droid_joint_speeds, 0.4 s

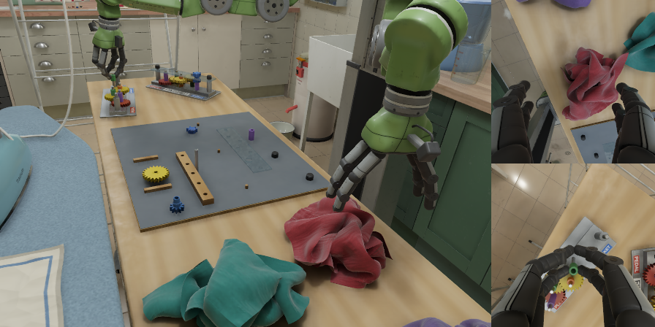R joints 14 47 36 15 27 -108 168, 693 -387 90, 11 -17 -98, -84 -54 0, 0, tips 18 -5 146, 18 8 146, -18 13 146, -18 -13 146. L joints 49 -6 97 20 124 143 -124, 377 536 123, 0 0 -100, 95 -32 0, 126, tips 18 74 147, 18 -74 147, -18 -74 147, -18 74 147. Torso joints 706. Base. Camera 787 893 454, -37 -79 -49, -91 40 4

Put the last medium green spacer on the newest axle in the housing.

[0.00, 0.00, -0.04, 0.00, -0.02, 0.04, -0.02, 1.00, 0.000, 0.000, 0.000, 0.000, 0.000, 0.000, 0.000, 0.000, 0.000, 0.000, 0.000, 0.000, 0.00, 0.00, 0.00, 0.00, 0.00, 0.00, 0.00, 0.00, 0.000, 0.000, 0.000, 0.000, 0.000, 0.000, 0.000, 0.000, 0.000, 0.000, 0.000, 0.000, 0.000, 0.000, 0.000, 0.000]
